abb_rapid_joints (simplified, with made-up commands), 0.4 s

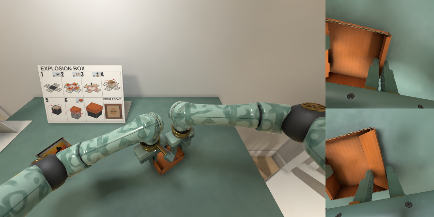R joints 89 23 -98 98 107 -94 71, 464 -66 837, 0 2 -100, 56 -83 -2, 25. L joints 59 16 -66 103 103 -134 -22, 423 37 826, 0 -1 -100, -57 82 -1, 6. Torso joints 283. Base. Camera 172 -1 1326, 75 -1 -66, -1 -100 0
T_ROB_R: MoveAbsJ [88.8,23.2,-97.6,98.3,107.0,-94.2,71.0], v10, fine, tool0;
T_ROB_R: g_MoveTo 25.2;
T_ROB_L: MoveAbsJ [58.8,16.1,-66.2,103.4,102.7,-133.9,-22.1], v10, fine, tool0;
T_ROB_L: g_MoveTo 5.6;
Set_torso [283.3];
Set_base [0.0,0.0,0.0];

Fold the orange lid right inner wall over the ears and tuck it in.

T_ROB_R: MoveAbsJ [88.7,22.6,-98.3,98.1,106.1,-94.4,71.9], v10, fine, tool0;
T_ROB_R: g_MoveTo 12.6;
T_ROB_L: MoveAbsJ [59.4,15.6,-66.7,102.5,103.4,-134.3,-21.4], v10, fine, tool0;
T_ROB_L: g_MoveTo 0.4;
